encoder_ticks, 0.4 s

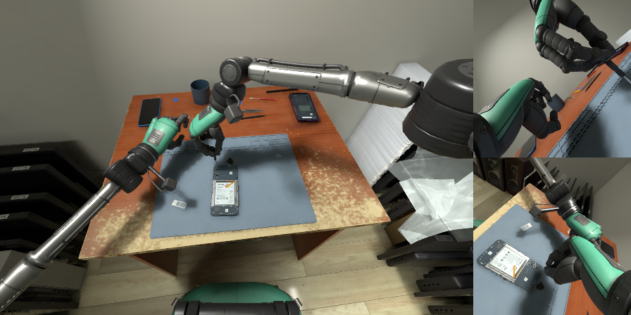R joints 93 17 -96 79 106 -61 -35, 480 65 844, -8 -18 -98, -6 98 -17, 0, tips 16 37 124, 21 50 122, 4 48 119, -9 33 67, -19 34 62. L joints 10 39 -23 106 -14 -4 41, 578 161 825, 74 -24 -63, -54 37 -76, 10, tips 17 -29 107, 18 -65 108, 7 -44 74, -10 -41 65, -21 -40 59. Torso joints 217. Base. Head 0 44. Camera 148 0 1258, 60 0 -80, 0 -100 0
3111,2240,958,2947,3251,1349,1647,0,16,37,124,21,50,122,4,48,119,-9,33,67,-19,34,62,2160,2486,1791,3250,1891,2007,2518,10,17,-29,107,18,-65,108,7,-44,74,-10,-41,65,-21,-40,59,217,0,0,2048,2050,2548

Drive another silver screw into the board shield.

3129,2256,931,2982,3228,1397,1757,0,16,44,122,20,47,121,5,46,118,-9,32,68,-19,33,63,2160,2485,1791,3248,1891,2009,2517,10,17,-29,107,18,-65,108,7,-44,74,-10,-41,65,-21,-40,59,218,0,0,2048,2050,2547
